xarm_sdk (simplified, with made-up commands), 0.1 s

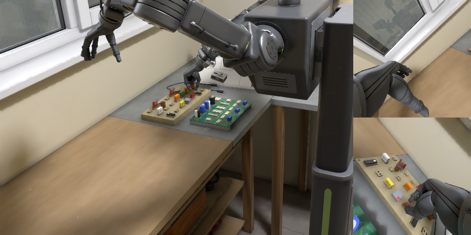R 549 -300 84, -5 0 -100, 97 22 -5, 3, tips 13 28 103, 13 50 104, 5 37 62, -8 34 55, -18 33 50. L 502 266 416, 0 0 -100, -100 0 0, 81, tips 13 10 103, 18 -89 104, 3 -90 105, -11 -90 102, -24 -88 86. Base. Camera -308 1170 796, 49 -75 -44, -86 -51 -9
right.set_servo_cartesian([548.9, -300.2, 84.2, -177.3, -0.3, 102.9])
right.set_gripper_position(32)
right.move_thumb(13.0, 27.5, 103.2)
right.move_index(13.3, 49.5, 104.2)
right.move_middle(5.4, 36.8, 61.7)
right.move_ring(-8.3, 34.0, 54.9)
right.move_little(-17.5, 32.8, 49.6)
left.set_servo_cartesian([502.5, 266.2, 416.4, 179.9, 0.0, -89.9])
left.set_gripper_position(850)
left.move_thumb(12.6, 10.3, 103.3)
left.move_index(17.7, -89.0, 104.3)
left.move_middle(3.4, -89.5, 105.2)
left.move_ring(-10.6, -90.1, 102.1)
left.move_little(-23.7, -87.9, 85.7)
base.move(0.0, 0.0, 0.0)

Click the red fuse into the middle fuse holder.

right.set_servo_cartesian([560.3, -310.3, 81.1, -180.0, -0.1, 90.2])
right.set_gripper_position(91)
right.move_thumb(13.0, 23.6, 104.9)
right.move_index(12.7, 54.5, 105.5)
right.move_middle(5.4, 36.4, 61.5)
right.move_ring(-8.8, 34.0, 55.2)
right.move_little(-17.1, 32.6, 49.9)
left.set_servo_cartesian([502.4, 266.2, 416.1, 179.9, -0.1, -89.9])
base.move(0.0, 0.1, 0.0)
